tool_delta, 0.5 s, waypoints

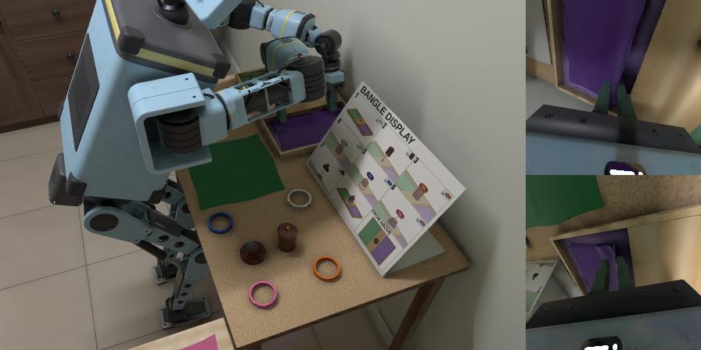R 69 974 1160, 14 93 -35, -32 38 87, 14. L 237 977 1224, 13 93 -35, -32 37 87, 14. Base. Camera 1011, 1 73 68, 100 -1 0

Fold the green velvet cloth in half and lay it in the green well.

R508482442487500501500 L508481442487500500500 B500500500
